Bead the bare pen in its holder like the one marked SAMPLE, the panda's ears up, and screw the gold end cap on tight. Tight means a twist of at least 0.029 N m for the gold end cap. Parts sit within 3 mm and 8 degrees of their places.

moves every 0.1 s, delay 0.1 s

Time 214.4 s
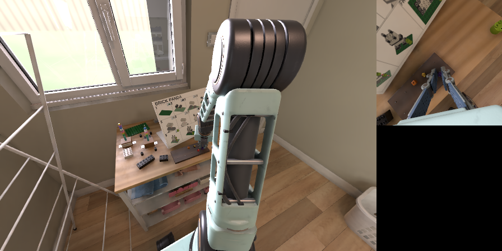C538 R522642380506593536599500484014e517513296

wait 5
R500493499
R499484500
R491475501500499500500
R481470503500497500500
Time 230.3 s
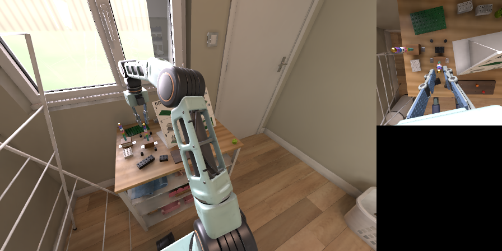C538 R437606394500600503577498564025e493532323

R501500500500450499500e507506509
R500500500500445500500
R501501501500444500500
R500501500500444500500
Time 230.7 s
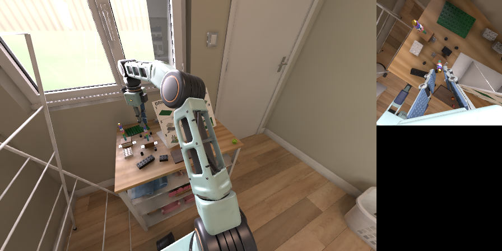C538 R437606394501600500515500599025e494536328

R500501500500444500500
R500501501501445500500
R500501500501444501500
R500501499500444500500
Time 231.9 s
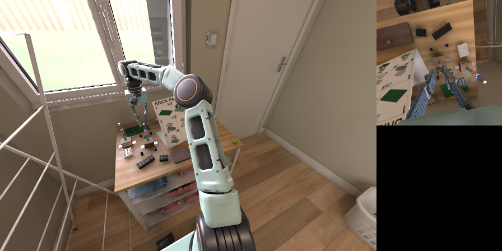C538 R437607394501600500410501457025e502542335

R500500500500500500484
hold
hold
hold
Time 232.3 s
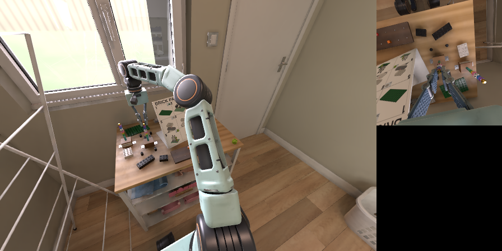C538 R437607394501600500410501457013e502542335

hold
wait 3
R500500500500523500500
R499500500500546500500
R499501499500556500500
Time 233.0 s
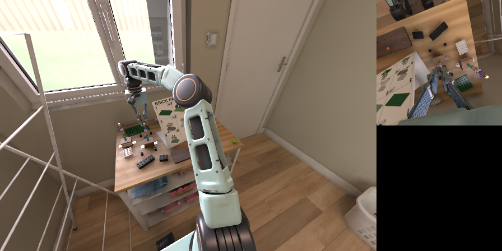C538 R437607394501600500402501478012e501542335

R499501499500556500500
R500502500500556500500
R500502500500556500500e495496496
R500502500499555500500
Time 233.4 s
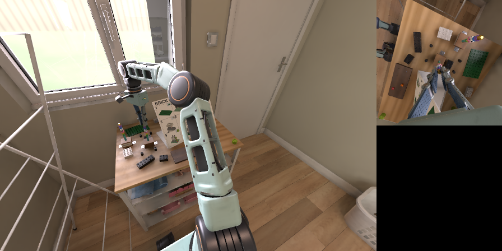C538 R437607394501600501419500558012e498539331

R500503500499556500500
R500503500499556500500
R500503500500555499500
R500504500499556499500
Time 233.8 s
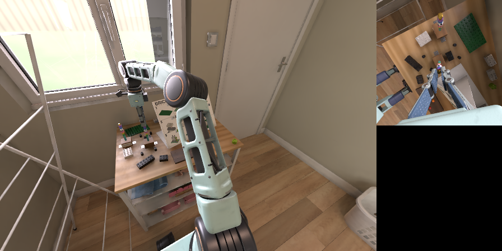C538 R437607394501600501498499600012e495536328

R500504500499556500500
R500505500500555500500
R499505499500555500500
R499505499499556500500e495499497
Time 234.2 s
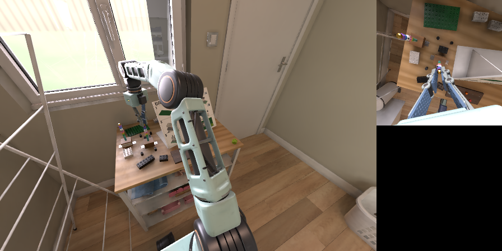C538 R437607394501600501565499576012e492535326

R500505500499556500500
R500505500499555500500
R500505499499556500500
R500505500499555500500
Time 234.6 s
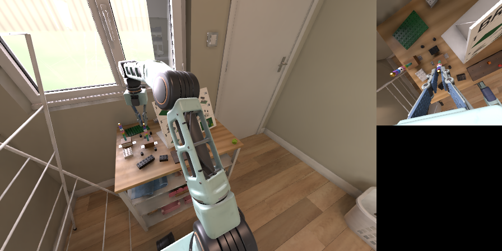C538 R437607394500600501600500502012e490534324

R500505500499555499500
R499505500499556499500
R500505499500556500500
R500505499500555500500
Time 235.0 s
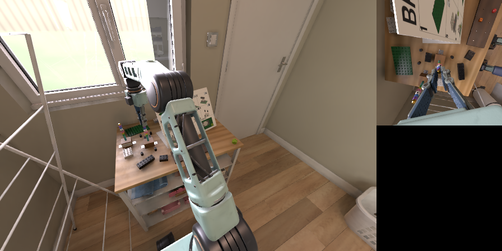C538 R437607394501600501569500428012e486534322

R500505500499556500500
R499505500499556500500
R500505500499552499500e494501498
R500505499499533499500e497501500
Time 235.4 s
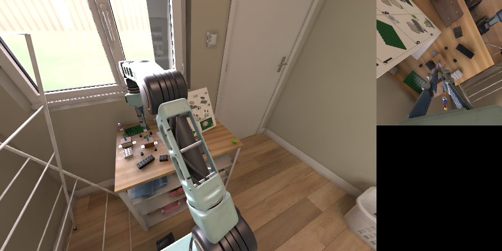C538 R437607394500600501494501400012e483533319

hold
hold
hold
R500505500500500500510
R500505500500500500509
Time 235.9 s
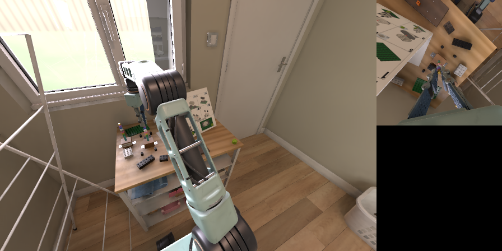C538 R437607394501600501474501403012e482533319

hold
hold
R500499500500487500500
R500500500500466500500
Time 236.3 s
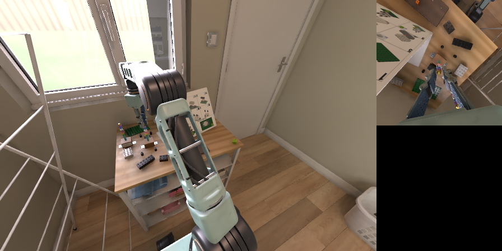C538 R437608394501600501474501403021e482533319

R500500500500451500500
R500499500500446500500
R500499500500446500500
R501499500500446500500
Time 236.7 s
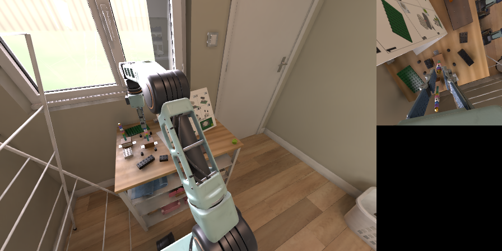C538 R437608394500600501536501407021e484533320

R501499500500446500500
R500499500500446500500
R500499500500446500500
R500499500500445500500
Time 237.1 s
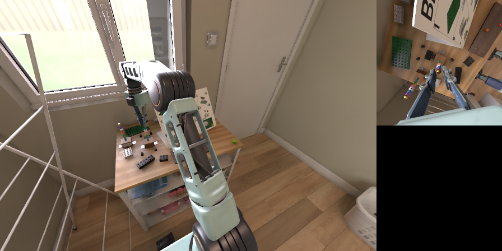C538 R437608394501600501592500461021e487534322

R501499500501446500500e510502507
R500499500500447500500
R500499500500447500500
R500500500500446500500
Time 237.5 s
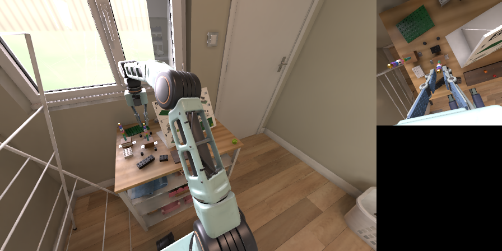C538 R437607394501600501591499540021e491534325

R501500500500445500500
R500500500500446500500
R500499500500446500500
R500499500500445500500
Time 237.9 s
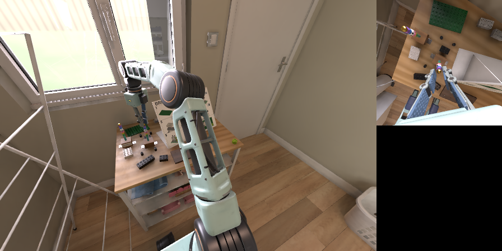C538 R437607394501600501534499594021e494536327

R500500500500446500500
R500501500500447500500
R500500500501446500500e509505508
R500500500501445500500
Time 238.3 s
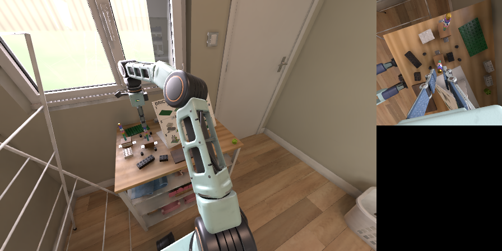C538 R437607394501600500456500590021e496537330

R501500500500446500500
R500500500500447500500
R500500500500446500500
R500500500500446500500
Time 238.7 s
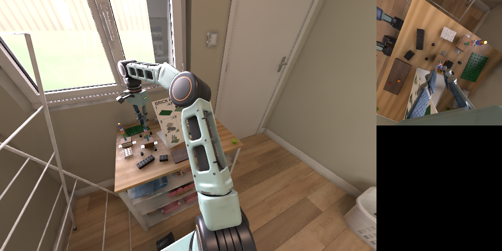C538 R437607394501600501402501520021e500540333

R500500501500458500500
R500500500500479500500
hold
hold
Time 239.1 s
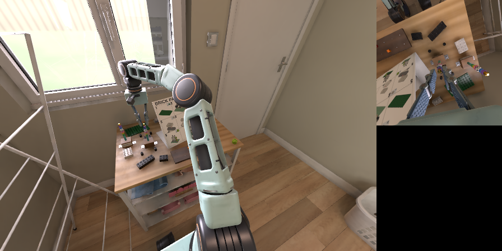C538 R437607394501600501404501472021e501541334

R500500500500500500488
hold
hold
hold
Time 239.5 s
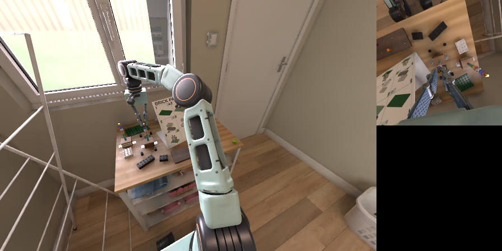C538 R437607394501600501404501471012e501541334

hold
hold
R500500500500501500497
hold
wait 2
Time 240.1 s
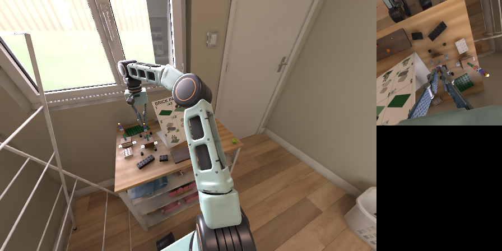C538 R437607394501600501404501472012e501541334

hold
R500500500500523500500
R499500500500546500500
R499501500500555500500
R499501500500556500500e496495495
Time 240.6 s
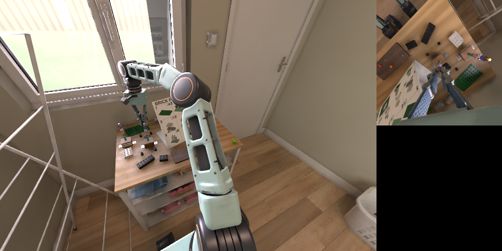C538 R437607394501600501401501515012e500540333

R500501500500556500500
R500502500500556500500
R499502499500556500500
R499503500500555500500
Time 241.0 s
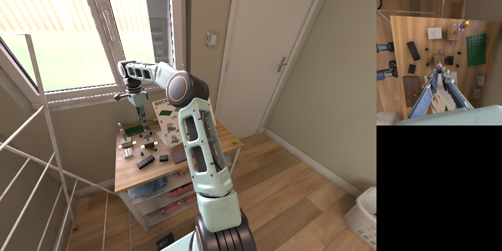C538 R437607394501600501444500583012e497538331

R500503500499556500500
R500503500499556500500
R500504500500556500500
R500504500500556500500
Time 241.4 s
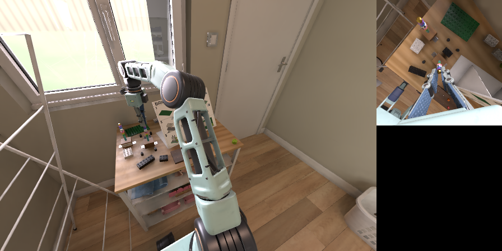C538 R437607394501600501534499594012e493536327

R500505500500556500500e495498496
R500505500499555500500
R500505499499556500500
R500505500499557500500
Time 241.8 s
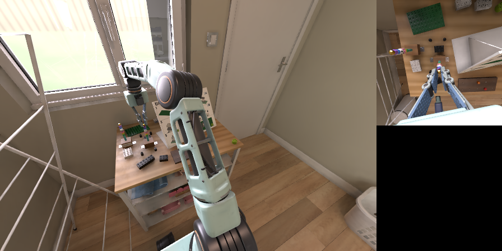C538 R437607394500600501588499548012e492535325

R500505499499556500500
R500505500499555500500
R499505500499555499500
R499505500499555499500
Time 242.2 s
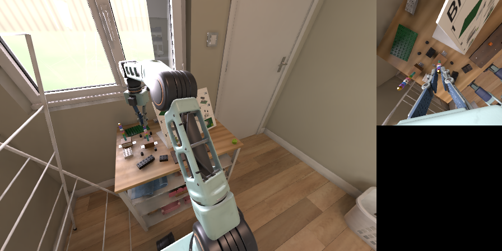C538 R437607394500600501594500467012e488533323

R500505500500556500500
R500505499500556500500
R500505499499556500500e494501497
R500505500499556499500e494502498
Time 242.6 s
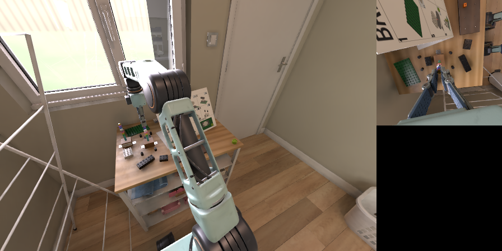C538 R437607394500600501529501404012e484533320

R500506500499556499500
R499506500499552500500
R500505500499532500500
R500505500500512499500
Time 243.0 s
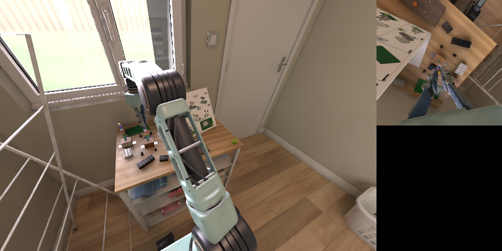C538 R437607394500600501464501407012e482533319

R500505499500502499500
hold
R500505500499499500500
R500505500499499500509
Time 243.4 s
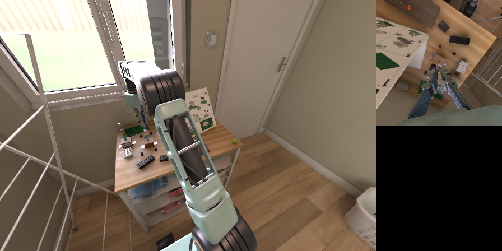C538 R437607394501600502459502409012e481533318

hold
hold
hold
R500501500500496500500
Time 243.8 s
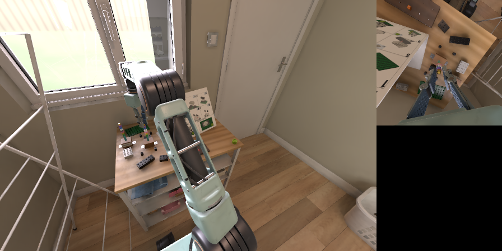C538 R437608394501600501459501409021e481533318

R500500500500477500500
R500500500500456500500
R501499500500445500500
R501498500500444500500
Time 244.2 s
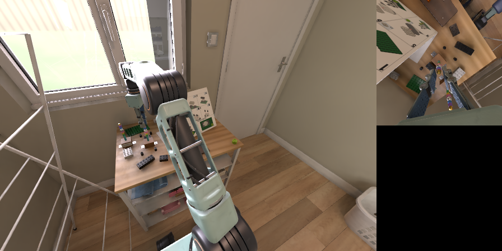C538 R437608394501600501502501400021e482533319

R500499500500444500500
R500500500500445500500
R500499500500444500500
R501499500500445500500
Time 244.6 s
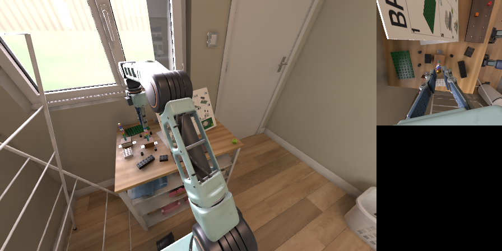C538 R437608394501600501575500434021e486533321

R500499500500444500500
R500499500500444500500e510502507
R500499500500443500500
R501500501500444500500
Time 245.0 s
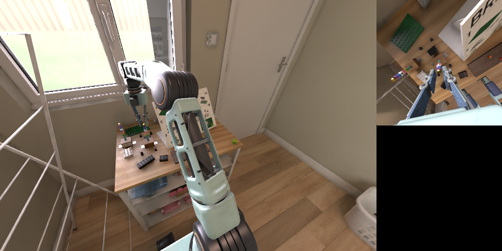C538 R437607394501600501599499512021e489534323

R500500500500445500500
R500500500500444500500
R500500500500445500500
R500500500500444500500
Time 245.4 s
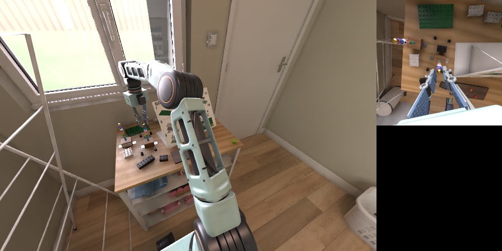C538 R437607394501600501550499587021e493535326

R501500500500444500500
R500500500500444500500e509505508
R500500500500444500500
R500500500500445500500
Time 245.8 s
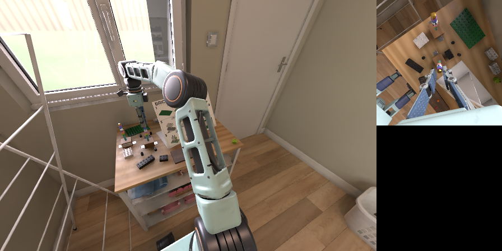C538 R437607394501600500469500595021e496537329

R500499500500444500500
R500500500500444500500
R500500500500444500500
R501500500500444500500
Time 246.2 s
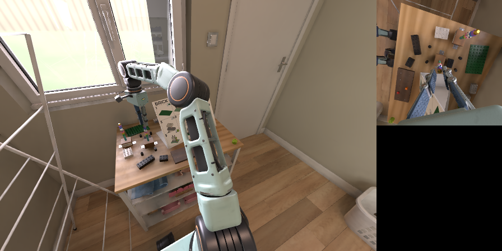C538 R437607394501600500413501550021e498539331

R500500500500445501500
R500500500500448501500e508507508
R500500500501467500500
hold
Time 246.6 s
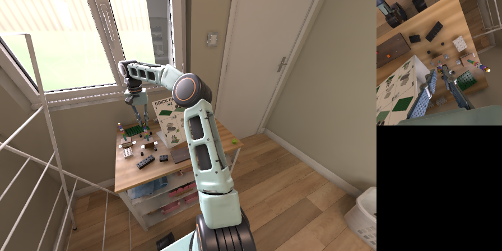C538 R437607394501600500403501476021e501541334

R500500500500498500500
R500500500500500500488
R500500500
hold
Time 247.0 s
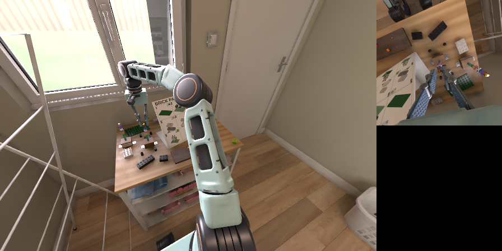C538 R437607394501600501404501472014e502541334

hold
hold
hold
R500500500499523500500
R499501500499546500500
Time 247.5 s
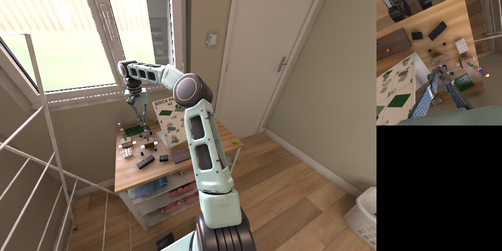C538 R437607394501600501403501476012e501541334

R499501500500555500500
R499501499500556500500
R499502500500556500500
R499502500500556500500e495497495
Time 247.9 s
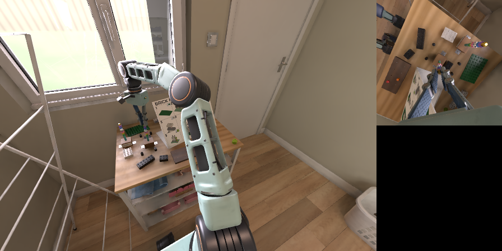C538 R437607394501600501411500545012e499539332

R500503500500555500500
R500503500500556500500
R500503500499556500500
R500504500499556500500
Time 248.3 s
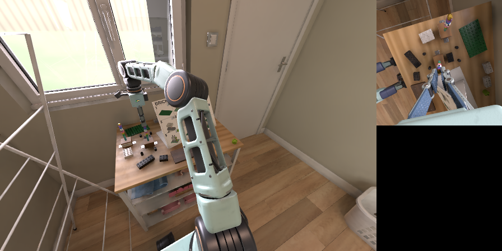C538 R437607394501600501472499596012e496537329

R500504500499556500500
R500505499500555500500
R500505500500556499500
R500505500499556499500
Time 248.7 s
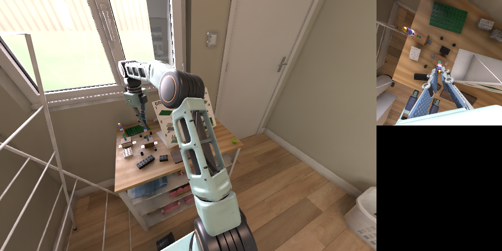C538 R437607394500600502561499579012e492534325

R500505500499556500500
R500505500499557500500e496499497
R500505500499556500500
R499506500499555500500
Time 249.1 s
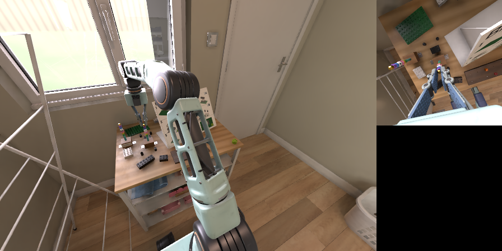C538 R437607394501600501600499507012e489534324

R499506499500555500500
R500506499499556500500
R500506500499556500500
R500506500499556500500
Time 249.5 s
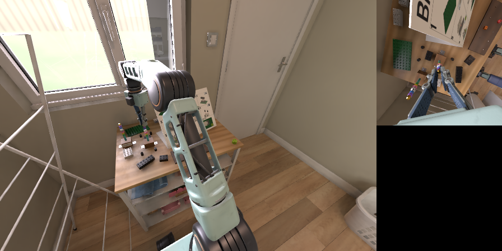C538 R437607394500600501573501432012e486533321

R499506500499556499500
R500506500499556499500
R500506500500555499500
R500506499500552500500
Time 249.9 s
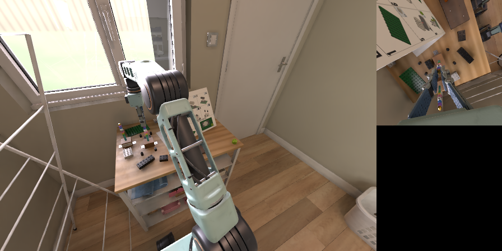C538 R437607394501600501508501400012e483533319

R500506500499532500500
R500506500499512500500
hold
hold
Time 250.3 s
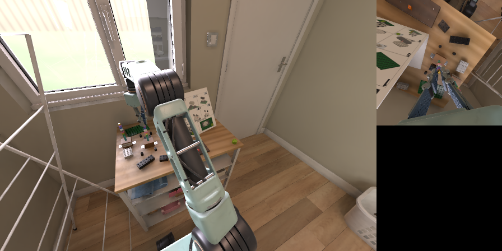C538 R437607394500600501459501409012e481533318

R500506500499499499509
hold
hold
R500500499
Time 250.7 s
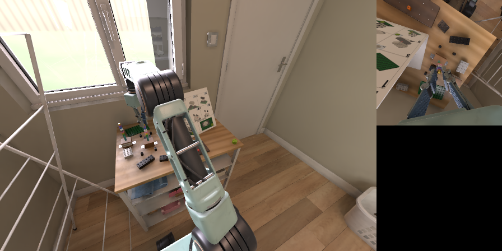C538 R437608394501600500459501409021e480534318

R500500499500496500500
R500500500500477500500
R500499501500456500500e510500505
R500499500500445500500
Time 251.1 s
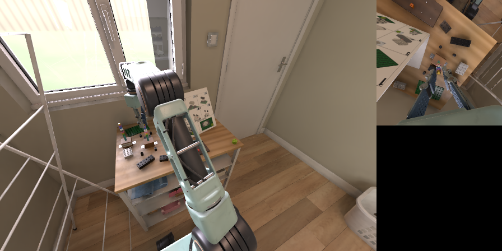C538 R437608394501600500472501404021e481533318

R501499500500444500500
R500499500500445500500
R501499500500445500500
R500499500500445500500
